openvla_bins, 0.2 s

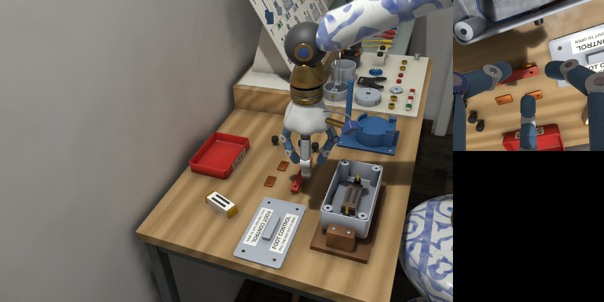R 164 23 870, 12 81 58, -95 26 -17, 40, tips 0 -28 147, 24 14 147, -24 13 146. Base. Camera 638, -10 -80 -59

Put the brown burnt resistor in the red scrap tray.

151 134 105 135 179 163 72 128 128 128 128 128 128 128 128 128 128 128 128
